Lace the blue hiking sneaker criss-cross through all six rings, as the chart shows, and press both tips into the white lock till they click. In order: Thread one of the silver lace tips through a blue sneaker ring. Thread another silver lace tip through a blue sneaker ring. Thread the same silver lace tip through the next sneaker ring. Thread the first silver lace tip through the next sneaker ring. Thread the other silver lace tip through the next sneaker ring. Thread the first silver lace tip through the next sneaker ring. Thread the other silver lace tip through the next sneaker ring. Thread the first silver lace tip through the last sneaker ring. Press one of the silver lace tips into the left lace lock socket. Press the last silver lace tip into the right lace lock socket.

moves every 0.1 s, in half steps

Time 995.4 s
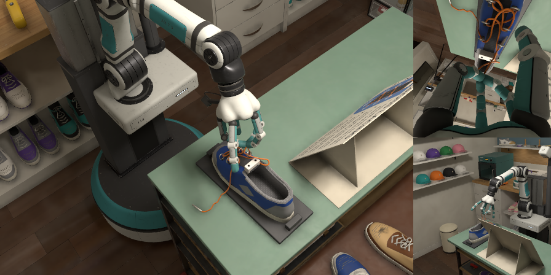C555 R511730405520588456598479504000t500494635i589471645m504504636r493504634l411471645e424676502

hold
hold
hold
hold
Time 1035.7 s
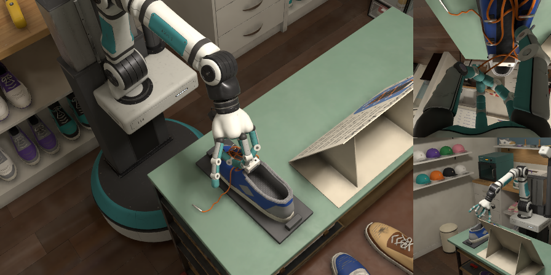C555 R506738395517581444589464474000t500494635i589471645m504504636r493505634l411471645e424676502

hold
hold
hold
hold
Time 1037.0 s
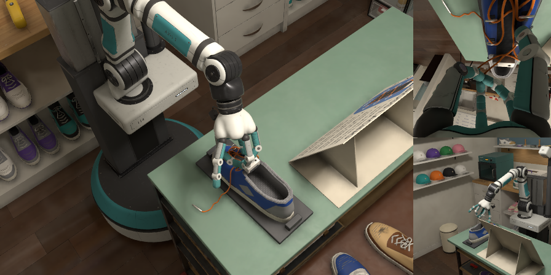C555 R507738395513584447591469473000t500494635i589471645m504504636r493505634l411471645e426677500

R502496498507498510500
R502496498507496510500
R504496500506494506500
R506496500504492502500
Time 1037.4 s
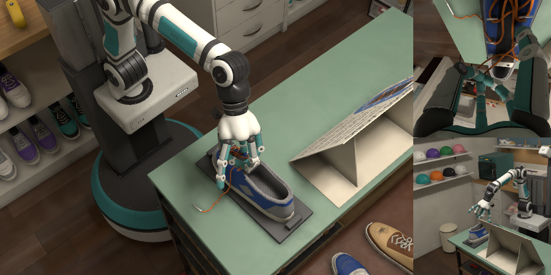C555 R508738395508587451594476474000t500494635i589471645m504504636r493505634l411471645e430678497

R508498500502492500500
R508498502502492500500
R508496502504490500500
R506496502502492500500
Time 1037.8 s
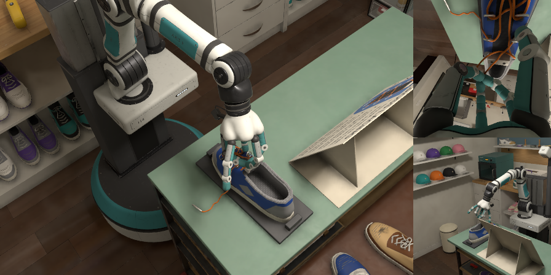C555 R510738395512588454596478481000t500494635i589471645m504504636r493505634l411471645e431678495

R506498502502494500500
R508498504
R508498504500498500500
R506498504498498500500
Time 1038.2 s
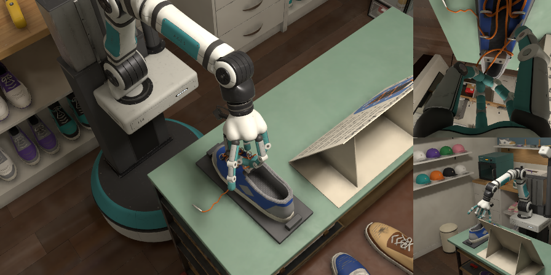C555 R513738396513589455596478484000t500494635i589471645m504504636r493505634l411471645e432679495

R506498504498498498500
R506498504496498498500
R506496506492500498500
R506496506490502499500
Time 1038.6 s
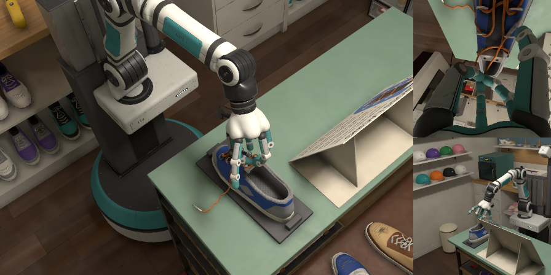C555 R515737396514587452596477485000t500494635i589471645m504504636r493505634l411471645e431678496

R506496506488502501500
R504496504486502499500
R502498504488500499500
R500498504488500499500
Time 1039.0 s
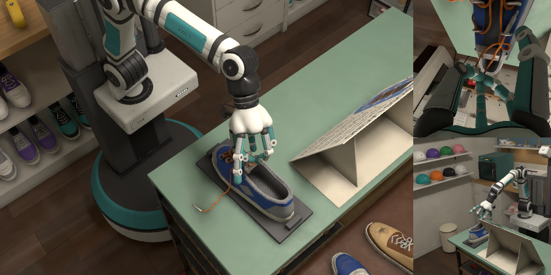C555 R516737397514582444596475487000t500494635i589471645m504504636r493505634l411471645e430678498

R498500504488500499500
R498498504492500498500
R498498502494500500500
hold
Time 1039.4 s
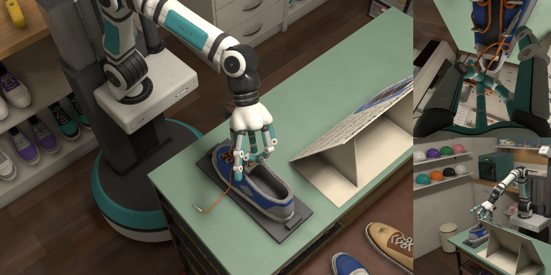C555 R517737398514578439596474488000t500494635i589471645m504504636r493505634l411471645e429677500

hold
hold
hold
hold
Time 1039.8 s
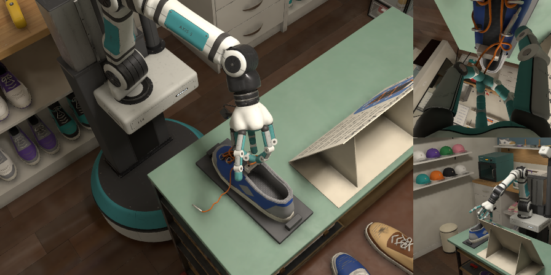C555 R517737398514577438596474489000t500494635i589471645m504504636r493505634l411471645e429677500

hold
hold
hold
hold
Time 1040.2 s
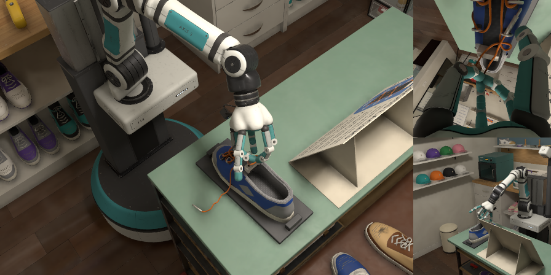C555 R517737398514577438596474488000t500494635i589471645m504504636r493505634l411471645e429677500

hold
hold
hold
hold
hold
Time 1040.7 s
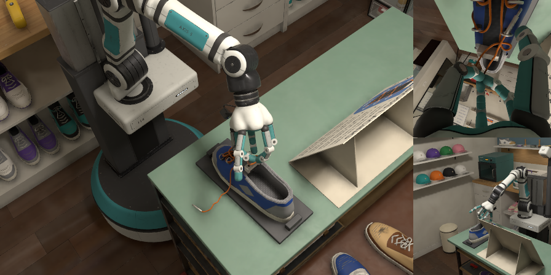C555 R517737398514578438596474488000t500494635i589471645m504504636r493505634l411471645e429677500

R496500502
R494500502
R494500502498500500500
hold
